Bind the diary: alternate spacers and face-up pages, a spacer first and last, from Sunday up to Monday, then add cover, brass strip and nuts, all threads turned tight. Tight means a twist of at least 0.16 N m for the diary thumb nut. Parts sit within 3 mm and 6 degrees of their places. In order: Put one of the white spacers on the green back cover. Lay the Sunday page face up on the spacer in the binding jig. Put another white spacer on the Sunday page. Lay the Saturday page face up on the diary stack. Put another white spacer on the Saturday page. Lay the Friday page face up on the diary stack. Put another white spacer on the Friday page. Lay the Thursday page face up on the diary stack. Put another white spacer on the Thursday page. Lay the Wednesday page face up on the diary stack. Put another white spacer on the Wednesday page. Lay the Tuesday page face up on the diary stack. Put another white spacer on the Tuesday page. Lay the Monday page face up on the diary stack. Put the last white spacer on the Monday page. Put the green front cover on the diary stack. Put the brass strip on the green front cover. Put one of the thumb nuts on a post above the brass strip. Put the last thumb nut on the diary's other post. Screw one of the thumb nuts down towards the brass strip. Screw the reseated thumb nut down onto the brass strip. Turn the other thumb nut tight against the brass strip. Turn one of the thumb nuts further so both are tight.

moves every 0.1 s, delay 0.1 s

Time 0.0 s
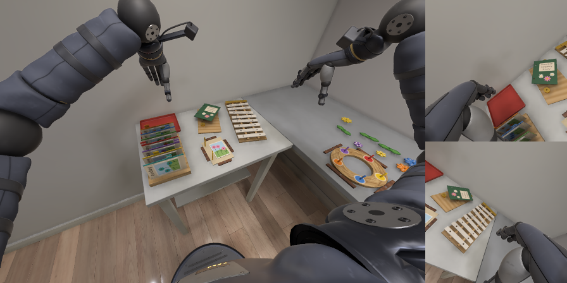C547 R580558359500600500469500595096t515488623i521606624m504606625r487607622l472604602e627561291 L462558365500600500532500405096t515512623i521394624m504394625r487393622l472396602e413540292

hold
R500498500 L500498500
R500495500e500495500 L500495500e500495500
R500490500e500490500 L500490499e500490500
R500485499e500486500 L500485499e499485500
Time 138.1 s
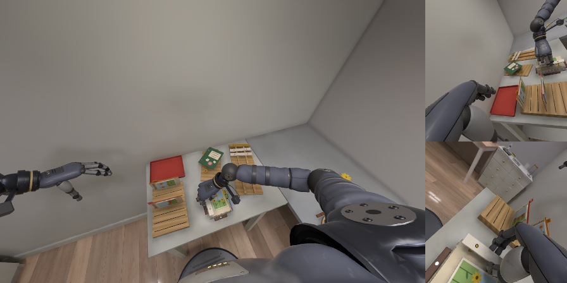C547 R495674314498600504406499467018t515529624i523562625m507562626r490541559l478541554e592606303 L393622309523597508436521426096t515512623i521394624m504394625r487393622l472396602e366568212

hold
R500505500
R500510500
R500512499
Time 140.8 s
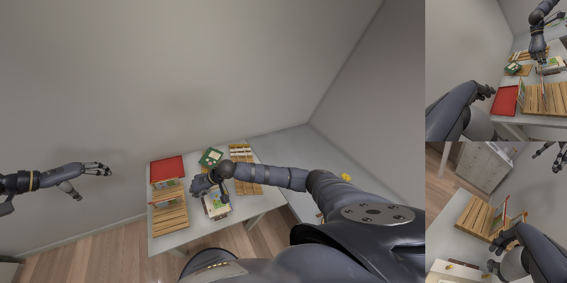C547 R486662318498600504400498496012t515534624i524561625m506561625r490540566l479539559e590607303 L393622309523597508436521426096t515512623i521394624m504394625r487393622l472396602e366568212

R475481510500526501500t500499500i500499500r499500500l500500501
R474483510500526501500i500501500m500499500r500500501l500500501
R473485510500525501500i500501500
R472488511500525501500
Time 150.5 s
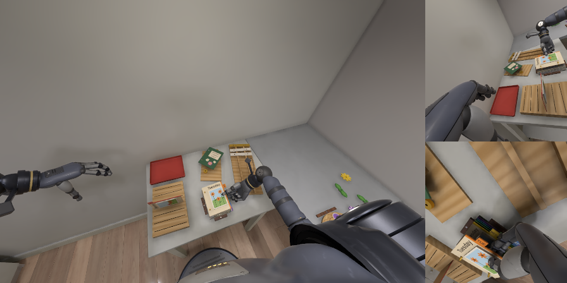C547 R516675322406519471518598506001t515538624i523554625m506554625r490543556l478542551e580630258 L393622309523597508436521426096t515512623i521394624m504394625r487393622l472396602e366568212

R499498499505500485500t500499500i500502500m500502500
R498498499505499484500t500498500i500503500m500503500
R498498500505499485500t500497500i500504500m500503500
R500498501505500487500
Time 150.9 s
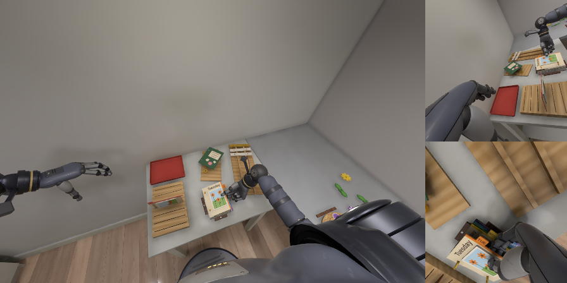C547 R516676322413540472538592512006t515536624i524556625m506557625r490543556l478542551e582629258 L393622309523597508436521426096t515512623i521394624m504394625r487393622l472396602e366568212

R504500502504500490500i500503500m500502500r500500503l501498504
R507501502502499492500r500499504l500499503
R510502503501499494500m500501500r500498507l500498505
R511501504501500495500m500501500r500499504l500500503
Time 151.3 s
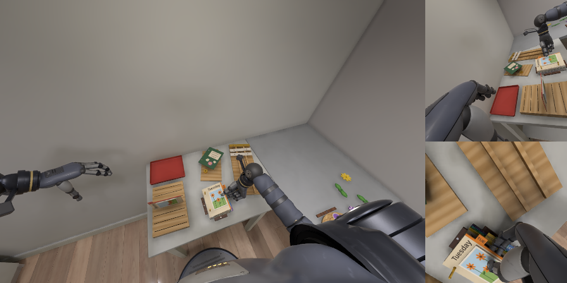C547 R518676322421555474552583517011t514533624i524560625m506560625r490542559l478540554e582629259 L393622309523597508436521426096t515512623i521394624m504394625r487393622l472396602e366568212

R507501502501500497500r500500503l500500503
Rr500500502l501500502
Rr500500502
Rr500500502l500500501
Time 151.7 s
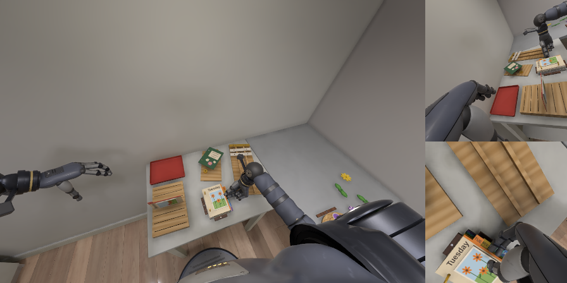C547 R521677323423559475556581519012t515533624i524560625m506561625r490541563l478540558e583629260 L393622309523597508436521426096t515512623i521394624m504394625r487393622l472396602e366568212

R501499501l500500501
R507495503r500499501
R514489507501499500500t500496500i500504500m500504500
R518485515504493496500t500492500i500508500m500508500l501500501
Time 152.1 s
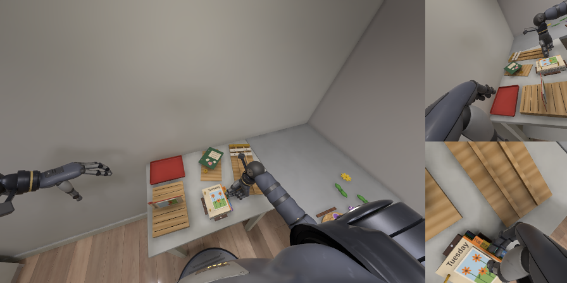C547 R523675324423559475556581519012t515533624i524561625m506561625r490540566l478539559e584628260 L393622309523597508436521426096t515512623i521394624m504394625r487393622l472396602e366568212

R518484525507486491500
R514486532509481487500
R510488533510479486500
R508489533511479485500
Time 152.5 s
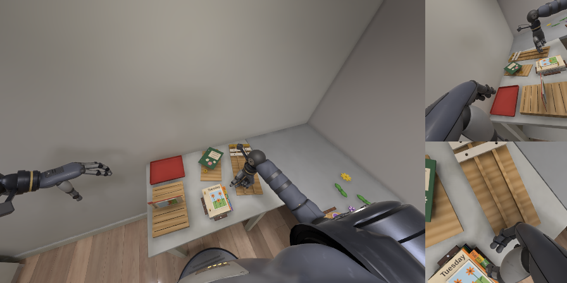C547 R530670335439572467560569540027t514526624i524568625m506568625r490540566l479539560e588625271 L393622309523597508436521426096t515512623i521394624m504394625r487393622l472396602e366568212

R507490533511479485500
R508491533511478486500
R510493535512478488500
R511497539513478490500
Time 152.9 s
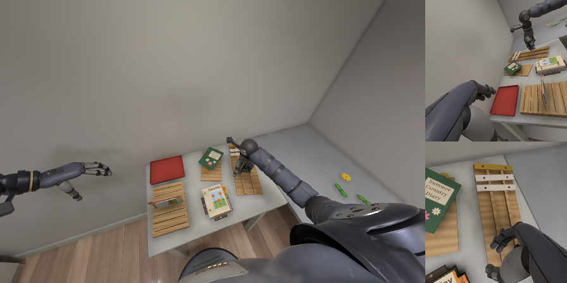C547 R535666349468588465555548569028t514526624i524568625m506569625r490540566l479539560e589619286 L393622309523597508436521426096t515512623i521394624m504394625r487393622l472396602e366568212

R512501543514478492500
R514504547515477494500
R515506549516477495500
R516508549516477496500
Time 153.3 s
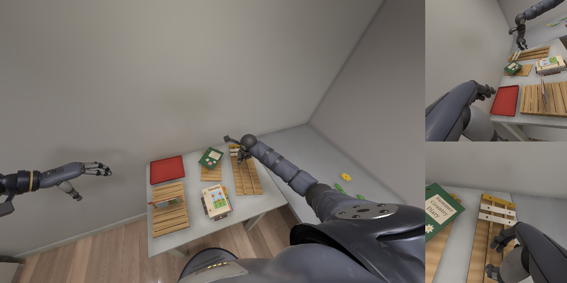C547 R541667369489597477532526591028t514526624i524568625m506569625r490540566l479539560e590614294 L393622309523597508436521426096t515512623i521394624m504394625r487393622l472396602e366568212

R516509548516478496500
R514513543515480497500
R512517536512483498500
R507520522507490499500
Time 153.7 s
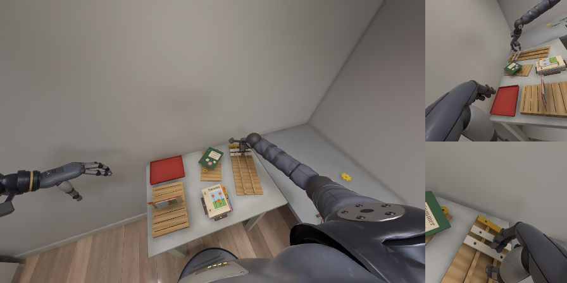C547 R548672389499600495502505600028t514526624i524568625m506569625r490540566l479539560e590610298 L393622309523597508436521426096t515512623i521394624m504394625r487393622l472396602e366568212

R502520508504496500500
R499513500
R499505498
hold
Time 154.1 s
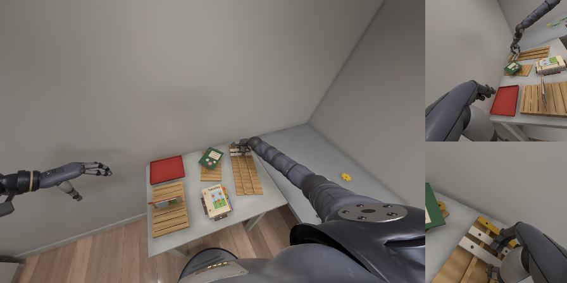C547 R549678393500600500495500600028t514526624i524568625m506569625r490540566l479539560e588611300 L393622309523597508436521426096t515512623i521394624m504394625r487393622l472396602e366568212

hold
hold
R500506501499500500500
R500512502
R500513502
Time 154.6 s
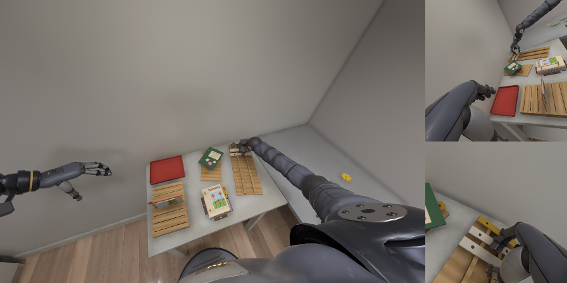C547 R549679393500600500495500600028t514526624i524568625m506569625r490540566l479539560e587611300 L393622309523597508436521426096t515512623i521394624m504394625r487393622l472396602e366568212

R499511501
R500509499
R500506497
hold
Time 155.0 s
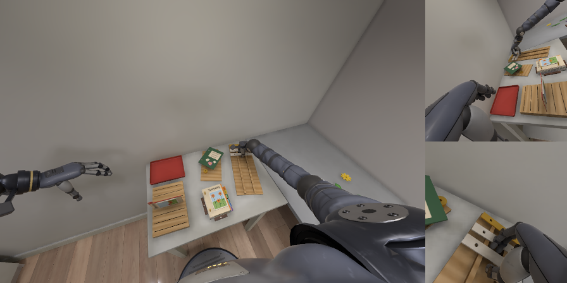C547 R549684393500600500496500600028t514526624i524568625m506569625r490540566l479539560e585612300 L393622309523597508436521426096t515512623i521394624m504394625r487393622l472396602e366568212

hold
R500500500
Rt501505500i500495500m500492500
Rm500490500
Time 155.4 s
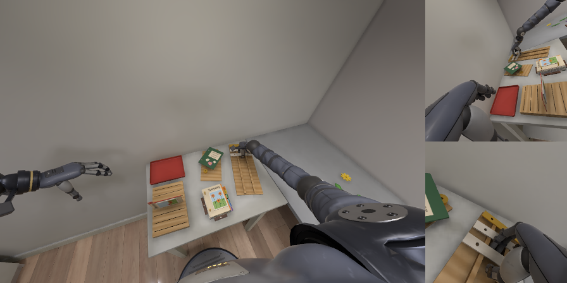C547 R549685393500600500496500600027t514526624i524568625m506568625r490540566l479539560e585613300 L393622309523597508436521426096t515512623i521394624m504394625r487393622l472396602e366568212

Rt500505500i500494500m500495500
Rt500499500i500494500m500500499
Rt500501499i500499499m500498499
Rt501506499i500499499m500495499r500500499l500500499
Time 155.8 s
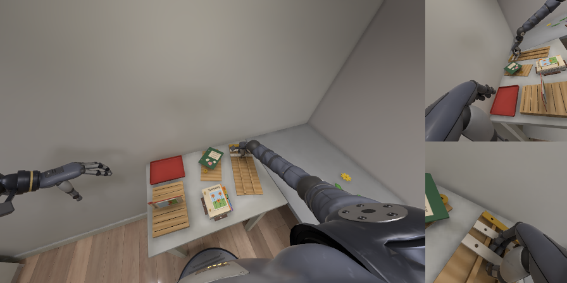C547 R549685393500600500496500600019t515527625i524562626m507562625r490540566l479539560e585613300 L393622309523597508436521426096t515512623i521394624m504394625r487393622l472396602e366568212

Rt501508498r500500497l500500497
Ri499498500m500497499
Rr500500497l500500497
Rt500505499r500500497
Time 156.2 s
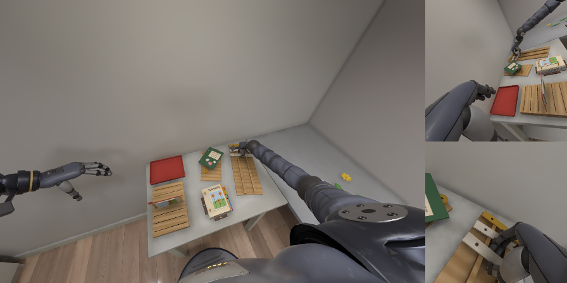C547 R549685393500600500496500600018t516529624i524563626m507561626r490540563l479540557e585613300 L393622309523597508436521426096t515512623i521394624m504394625r487393622l472396602e366568212

Ri500497499l500500498
R500495500e505496502
R500486499r500501499l500501498
R497479495500496500500
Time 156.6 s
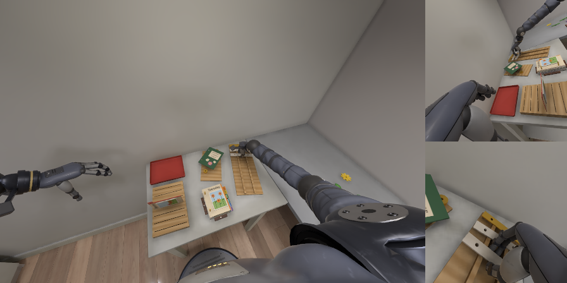C547 R549684393500600500496500600018t515529624i524562625m507561625r490540560l479540555e585612300 L393622309523597508436521426096t515512623i521394624m504394625r487393622l472396602e366568212

R491477485500490500500
R485476477500485500500t500506499r499501499
R482478473500483500500
R481481473500482500500
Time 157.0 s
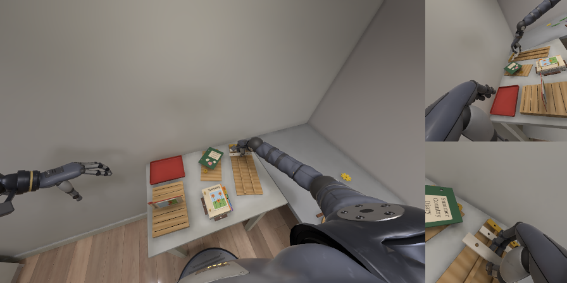C547 R544674386500600500480500598018t515529624i524562625m507561625r490541559l478541553e593609298 L393622309523597508436521426096t515512623i521394624m504394625r487393622l472396602e366568212

R482484473499481500500
R482486474499481501500
R482489473499481501500
R481492473499482500500
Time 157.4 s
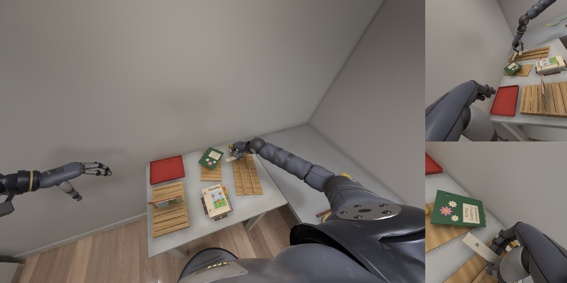C547 R536667374500600500454500589018t515529624i524562625m507561625r490541559l478541553e601604296 L393622309523597508436521426096t515512623i521394624m504394625r487393622l472396602e366568212

R481494473500482500500
R481496473500482501500
R482499473499481501500
R482500474500481500500
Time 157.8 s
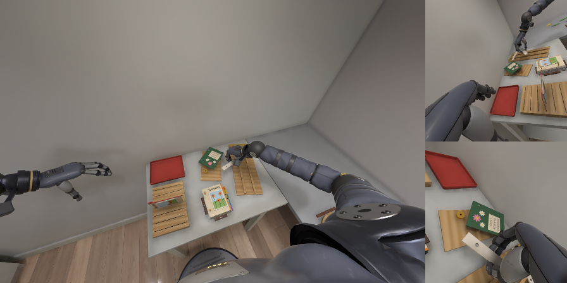C547 R528665363500600500432500573018t515529624i524562625m507561625r490541559l478541553e605601295 L393622309523597508436521426096t515512623i521394624m504394625r487393622l472396602e366568212

R482500474500482500500
R482500473499482500500
R481500473499482500500i500499499m499496498
R481500473500482501500
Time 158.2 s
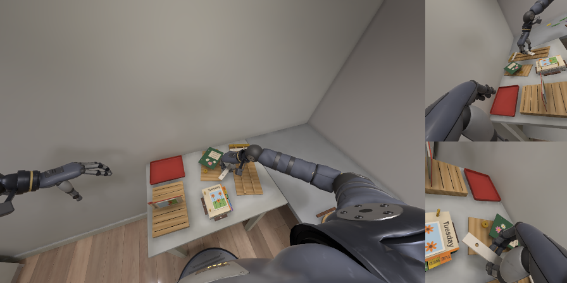C547 R520665351501600500414501551018t515529624i524562625m507561625r490541559l478541553e605600296 L393622309523597508436521426096t515512623i521394624m504394625r487393622l472396602e366568212

R481500473500482501500
R482500473500482500500
R482500473500481500500
R482500473499481500500
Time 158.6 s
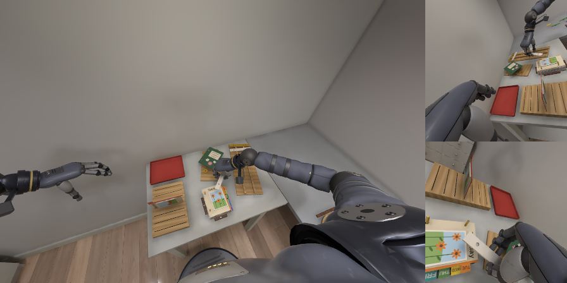C547 R512665339500600500404500527018t515529624i524563625m506561625r490541559l478541553e604600297 L393622309523597508436521426096t515512623i521394624m504394625r487393622l472396602e366568212

R481500473499482500500
R481500473500482500500
R482501473500482501500
R482500473500482501500
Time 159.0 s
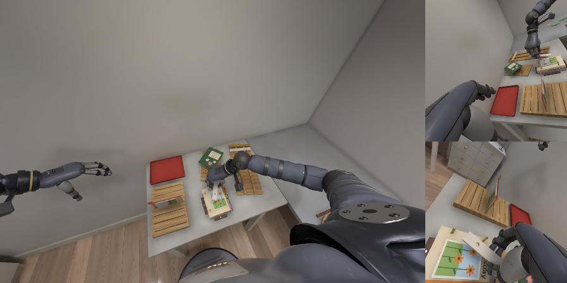C547 R504665328500600500400500499018t515529624i524563625m506561625r490541559l478541553e600602299 L393622309523597508436521426096t515512623i521394624m504394625r487393622l472396602e366568212

R482500474500482500500
R483503476499483500500
R486508480499486500500
R491513487500491500500
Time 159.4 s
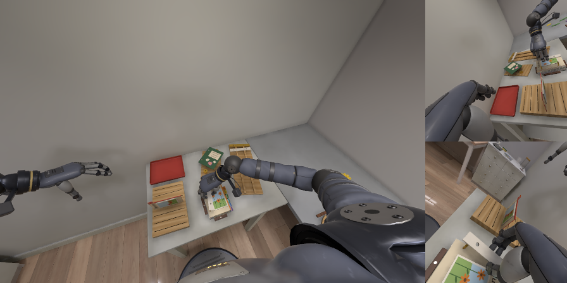C547 R497666317500600499404500474018t515529624i524563625m506561625r490541559l478541553e594605302 L393622309523597508436521426096t515512623i521394624m504394625r487393622l472396602e366568212

R496516493
R500513498
R501506500
hold
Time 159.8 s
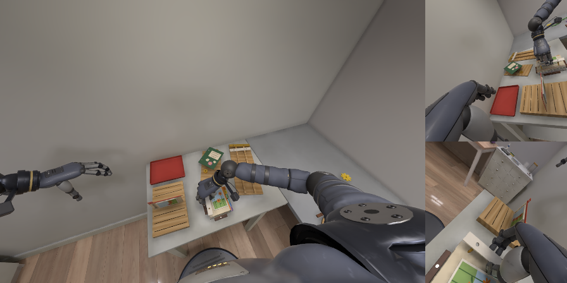C547 R495672315500600500405500468018t515529624i524563625m506561625r490541559l478541553e591608302 L393622309523597508436521426096t515512623i521394624m504394625r487393622l472396602e366568212

hold
R500500500501498500500
R500500500501496500500
R500500500502495499500
R500501500503494499500
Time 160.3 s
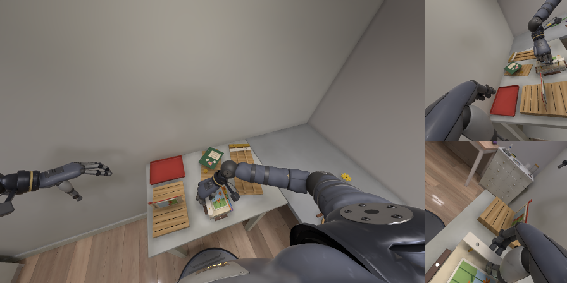C547 R495672315500600500406500466018t515529624i524563625m506561625r490541559l478541553e590608302 L393622309523597508436521426096t515512623i521394624m504394625r487393622l472396602e366568212

R500502500502495499500
R500503500
R500502500500499500500
hold
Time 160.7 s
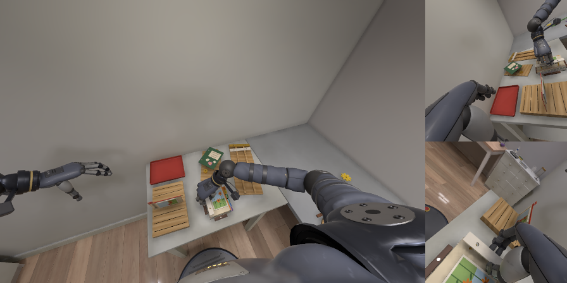C547 R495673315501600503408502460018t515529624i524563625m506561625r490541559l478541553e589608303 L393622309523597508436521426096t515512623i521394624m504394625r487393622l472396602e366568212

hold
R499502499
R499504499
R500504499
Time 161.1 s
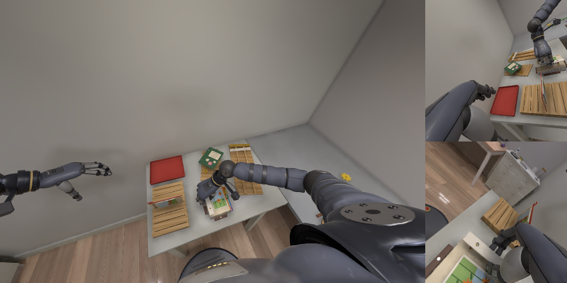C547 R495673315501600503409502459018t515529624i524563625m506561625r490541559l478541553e589608303 L393622309523597508436521426096t515512623i521394624m504394625r487393622l472396602e366568212

hold
hold
hold
R500503500501500500500
R500507500
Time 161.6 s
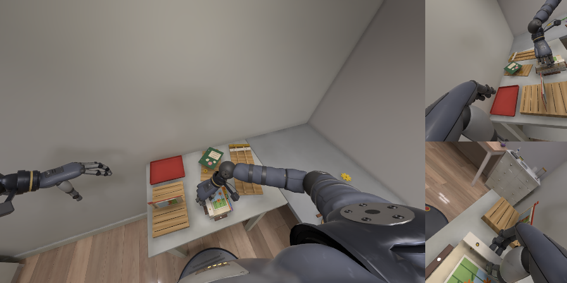C547 R495674314501600503409502459018t515529624i524563625m506561625r490541559l478541553e589608302 L393622309523597508436521426096t515512623i521394624m504394625r487393622l472396602e366568212

R500508499
R500507500t499505499m500497499
R500504500t500502500i500499500m500499500
Rt500499500i500501500m500501500
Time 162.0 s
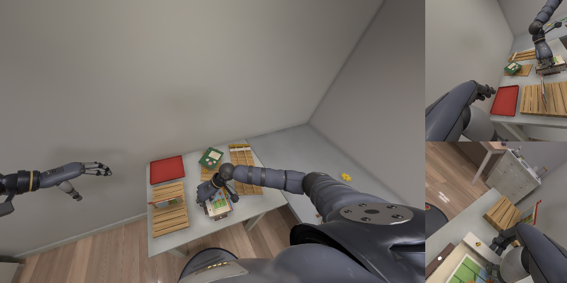C547 R495677314501600504409502459018t515529624i524563625m506561625r490541559l478541553e588609302 L393622309523597508436521426096t515512623i521394624m504394625r487393622l472396602e366568212

Rt500498500i500502500m500502500
Rt500497500i500504500m500503500
Rt500497500m500504500
Rm500505500r500500502l500500502
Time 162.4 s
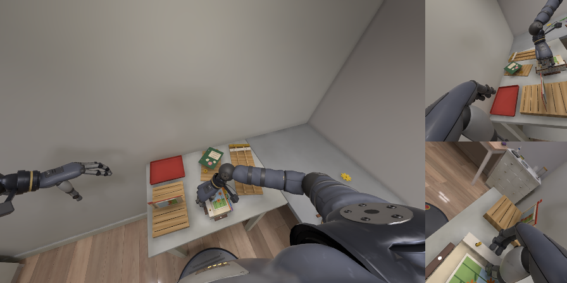C547 R495677314501600504409502459023t515526625i524565625m506563625r490541559l478541553e588609302 L393622309523597508436521426096t515512623i521394624m504394625r487393622l472396602e366568212

Rt500499500i500501500m500504500r500500503l500500503
Ri500501500r500500504
hold
Rr500500502l500500502
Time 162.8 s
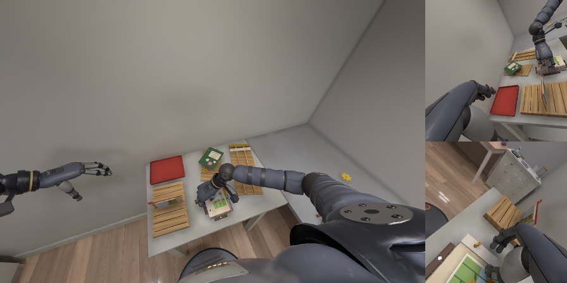C547 R495677314501600504409502459028t515524625i524567625m506568625r490541562l478541556e588609302 L393622309523597508436521426096t515512623i521394624m504394625r487393622l472396602e366568212

Rr500500502
Rt500501500
hold
Rr500499501l501499501
R500499500t500505500i500497501m500496500l501498502
R500491500t500506500m500495500
R499481500500501500500t500506500i500495500m500495500
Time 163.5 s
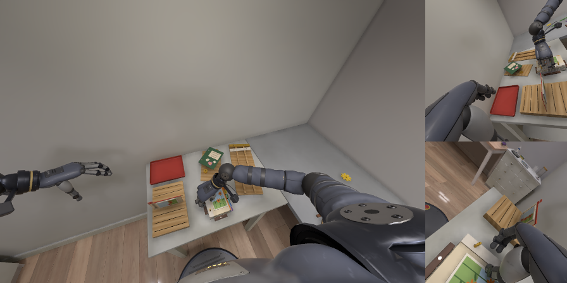C547 R495677314501600504409502459026t515526625i524567625m506567625r490540566l478539559e588609302 L393622309523597508436521426096t515512623i521394624m504394625r487393622l472396602e366568212

R494473500500507501500t500502499i500498499m500499499
R487470499499515501500t500506498i499495499m500497499r500500498l500501498
R481473499499521501500t500502500i500497500m500497500r501500500l501500500
R478478499500524501500t500502500i500499500m500499500r500500499l501500500
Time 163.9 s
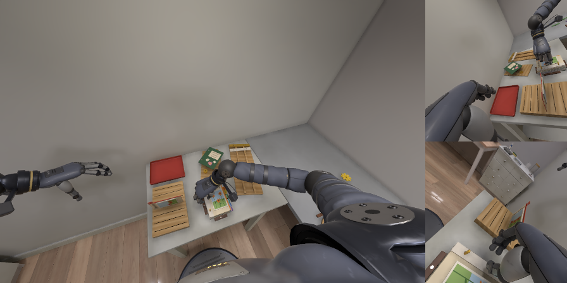C547 R492667314500600503405501470015t515533624i524563625m506563625r490540565l478539559e589608302 L393622309523597508436521426096t515512623i521394624m504394625r487393622l472396602e366568212

R476481499500526502500t500503499i500499499m500499499r500501498l500500498
R477482499499526502500t500501500i500499500m500499500r500500501l500501500
R476483499499526502500t500503499i500498500m500498500r500500499l500500499
R476484499500526501500r500500497l500501498
